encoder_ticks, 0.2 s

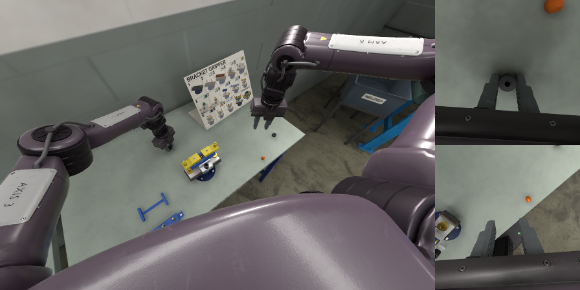R joints 123 62 -123 114 -81 12 -22, 433 -300 231, -1 0 -100, -34 -94 0, 33. L joints 79 8 -112 47 -65 7 2, 591 102 17, 1 0 -100, 76 -65 1, 24. Torso joints 800. Base. Camera 124 -23 677, 52 -16 -84, -30 -96 0
3443,2748,650,3340,1130,2189,1801,33,2948,2136,778,2579,1309,2129,2069,24,800,0,0,2048

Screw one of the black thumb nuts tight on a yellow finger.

3443,2748,650,3340,1130,2189,1801,33,2951,2139,780,2584,1306,2128,2070,0,800,0,0,2048
